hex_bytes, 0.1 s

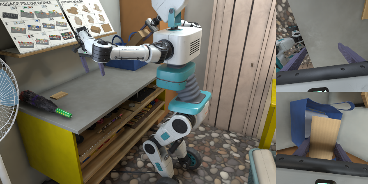R 28 329 1958, -63 69 37, -59 -73 35, 71. L -278 424 1242, 13 97 22, -86 0 51, 120. Base. Camera 624, -1 42 91, 100 2 0

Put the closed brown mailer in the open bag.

7FF8248E67B88028037D1800800800800800800107800800800
